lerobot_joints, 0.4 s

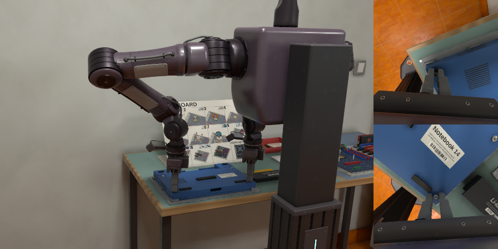R joints 74 12 -115 118 -72 -27 148, 232 -24 46, 0 -1 -100, 74 -67 1, 14. L joints 74 79 -120 133 -55 -32 19, 233 276 46, 0 0 -100, 90 -44 0, 7. Torso joints 803. Base. Camera -911 690 570, 90 -36 -24, -36 -93 2
{"right_j1.pos": 74.1, "right_j2.pos": 12.2, "right_j3.pos": -114.9, "right_j4.pos": 118.4, "right_j5.pos": -72.4, "right_j6.pos": -27.2, "right_j7.pos": 147.8, "right_grip.pos": 13, "left_j1.pos": 74.3, "left_j2.pos": 78.6, "left_j3.pos": -120.4, "left_j4.pos": 132.9, "left_j5.pos": -54.8, "left_j6.pos": -32.2, "left_j7.pos": 19.0, "left_grip.pos": 6, "t1.pos": 802.7, "forward.pos": 0.0, "left.pos": 0.0, "turn_left.pos": 0.0}

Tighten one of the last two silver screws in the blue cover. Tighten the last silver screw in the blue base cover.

{"right_j1.pos": 75.2, "right_j2.pos": 11.4, "right_j3.pos": -116.2, "right_j4.pos": 118.3, "right_j5.pos": -71.0, "right_j6.pos": -26.6, "right_j7.pos": 137.6, "right_grip.pos": 13, "left_j1.pos": 74.2, "left_j2.pos": 78.4, "left_j3.pos": -120.8, "left_j4.pos": 132.7, "left_j5.pos": -54.4, "left_j6.pos": -32.3, "left_j7.pos": 29.8, "left_grip.pos": 20, "t1.pos": 804.0, "forward.pos": 0.0, "left.pos": -0.1, "turn_left.pos": 0.0}
